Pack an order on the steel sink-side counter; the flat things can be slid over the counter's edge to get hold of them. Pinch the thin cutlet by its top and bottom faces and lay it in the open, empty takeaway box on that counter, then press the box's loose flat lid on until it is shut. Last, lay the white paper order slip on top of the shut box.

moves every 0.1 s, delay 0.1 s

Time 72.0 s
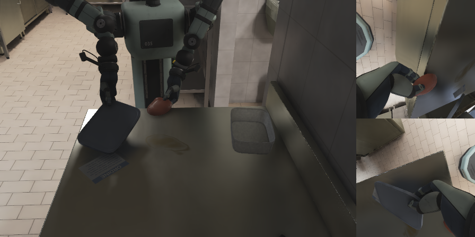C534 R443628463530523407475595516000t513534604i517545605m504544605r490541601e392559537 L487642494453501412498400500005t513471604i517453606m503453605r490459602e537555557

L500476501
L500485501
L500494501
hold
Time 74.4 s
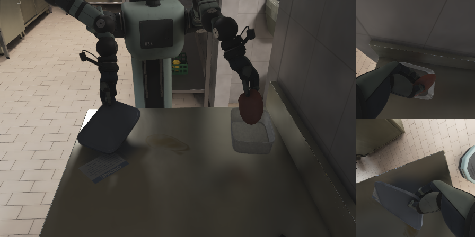C534 R443628462530523408475595516000t513534604i517545605m504544605r490541601e392559537 L550609445495558419427442463005t513471604i518454605m503454605r490459602e521569547

hold
hold
hold
hold
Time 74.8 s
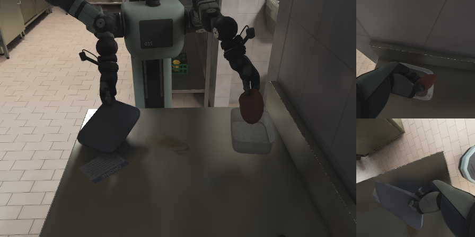C534 R443628463530523407475596516000t513534604i517545605m504544605r490541601e392559537 L550608445495557418427442464005t513472604i518454605m504454605r490459602e521569547

L501500503500500500500
hold
hold
hold
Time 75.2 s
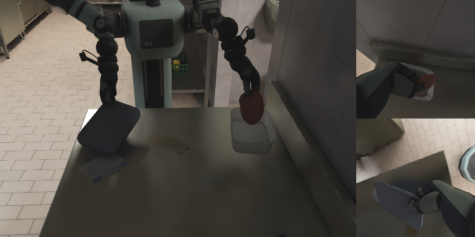C534 R443628463530523407475596516000t513534604i517545605m504544605r490541601e392559537 L550608445495557418427442464005t513472604i518454605m504454605r490459602e521569547

L499508498
L497517495501501501500
L498525496
L500527500
